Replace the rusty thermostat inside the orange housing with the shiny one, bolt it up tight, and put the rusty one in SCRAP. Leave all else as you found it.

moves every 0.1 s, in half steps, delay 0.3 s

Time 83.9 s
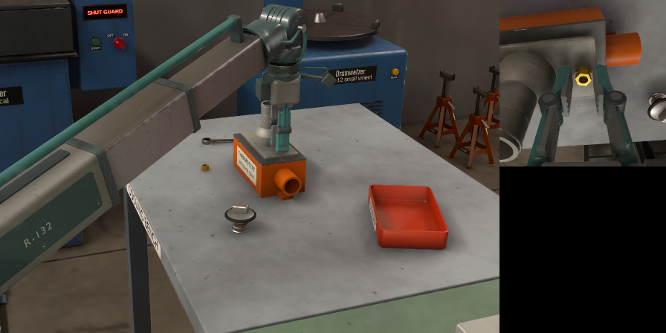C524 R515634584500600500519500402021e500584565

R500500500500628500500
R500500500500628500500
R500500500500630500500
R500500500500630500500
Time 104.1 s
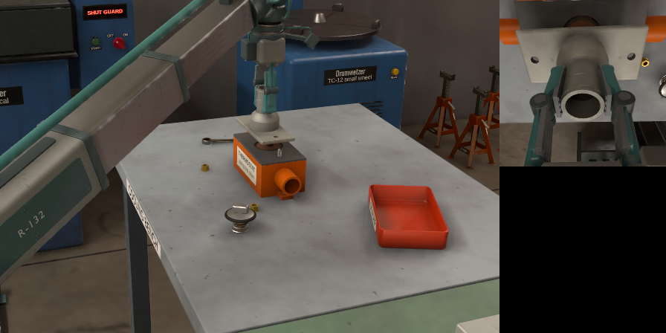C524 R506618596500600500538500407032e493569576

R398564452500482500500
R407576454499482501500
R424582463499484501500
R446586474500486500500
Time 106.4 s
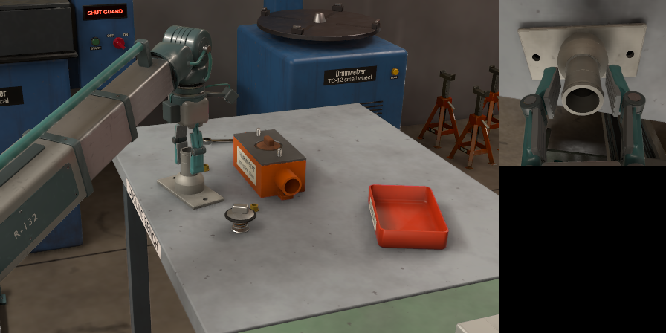C524 R471642579500600500558500419046e460591558

R558472530500540500500
R565482534500542500500
R568488534500542500500
R569492533500544500500
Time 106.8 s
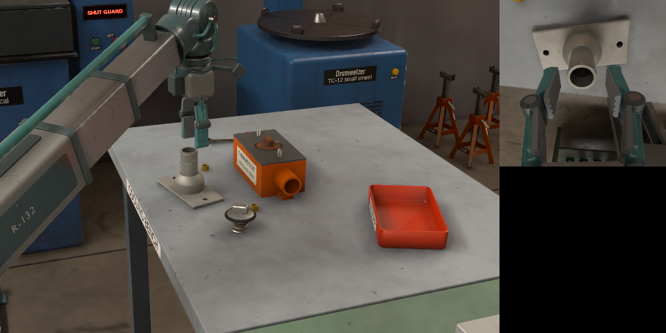C524 R475629581500600500549500413046e464580560

R569494533500544500500
R569496533499544499500
R569496533499542499500
R569498533500542500500
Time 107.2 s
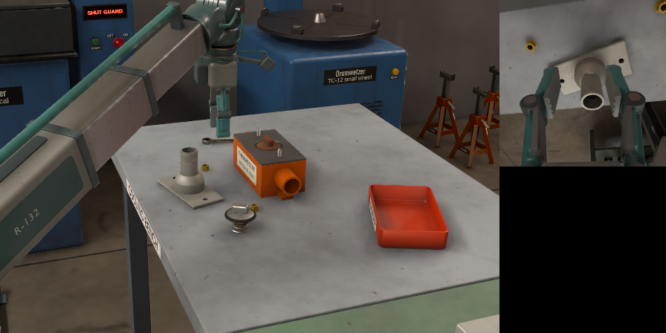C524 R487627587500600500523500403046e476578566

R569498533500542500500
R568498531500542500500
R551500526500552500500
R530500516501572499500
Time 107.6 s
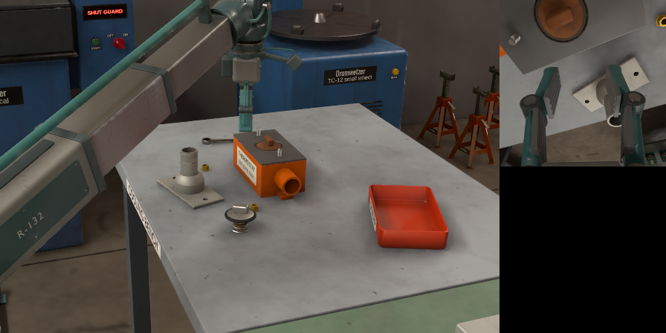C524 R500626593500600500496500400046e487577573

R510500504501590499500
R503500500500598500500
R500500500500602500500
R500500500500602500500
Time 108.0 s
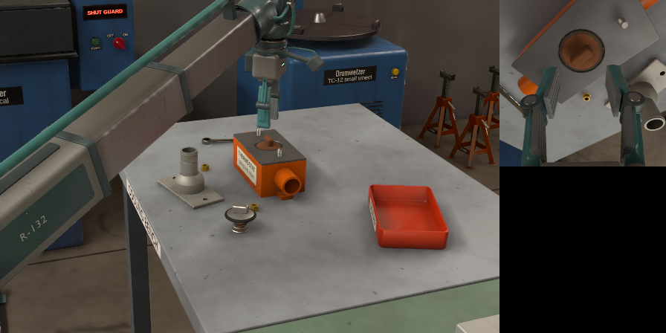C524 R510626598500600500464500407046e496576578

R500500500500584500500
R500500500500550500500
hold
hold
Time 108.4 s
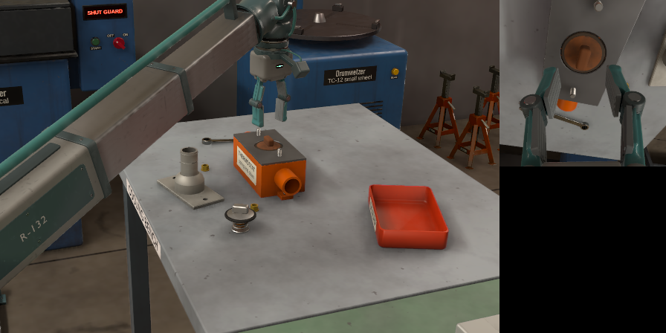C524 R510626598500600500416500446046e497576578

hold
R500522500500498500485
R500542500
R500550500
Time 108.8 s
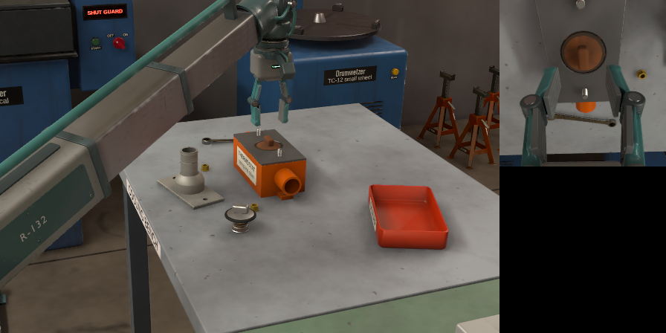C524 R510626598500600500406500466046e497576578

R499542499
R499530499
R500522500
R500514500
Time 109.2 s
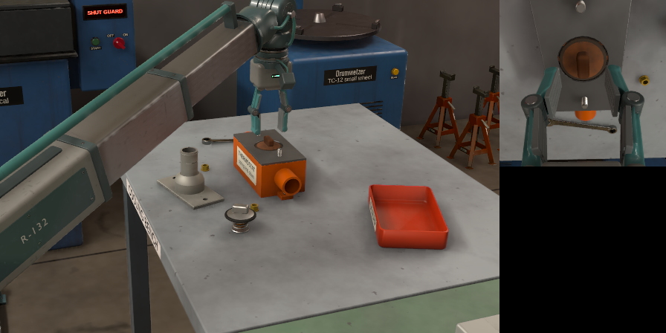C524 R510632598500600500406500465040e497581578

R500506500
hold
hold
R500500500500500500469
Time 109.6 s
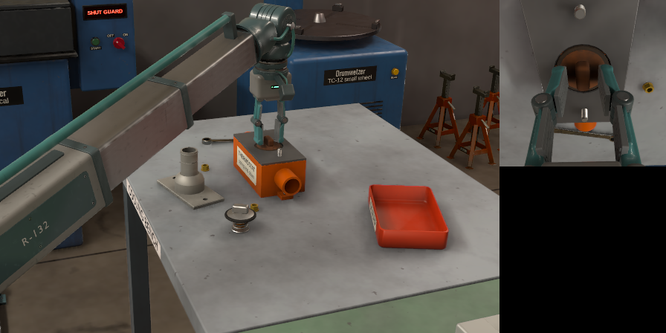C524 R510636598500600500406500465031e496585577

hold
hold
hold
hold
hold
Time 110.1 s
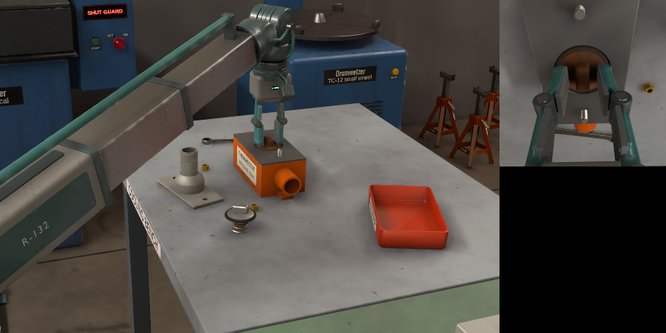C524 R510637598500600500406500465024e496586577

hold
hold
R500492500
R500482500
